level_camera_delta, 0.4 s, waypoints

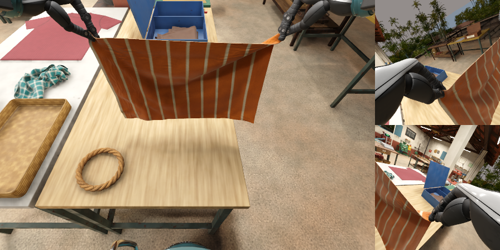R 231 217 447, -40 90 15, -37 -31 88, 0, tips 11 50 122, 20 39 121, 3 51 127. L -231 217 446, 40 90 15, -37 31 -87, 0, tips 13 -43 123, 21 -48 125, 4 -46 125. Base. Head 0 52. Camera 639, 0 79 61, 100 0 0

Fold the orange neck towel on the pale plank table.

R500522501500500500501t510533479i497482488m502482489 L500522501500500500500t508463477i496527484m502514491
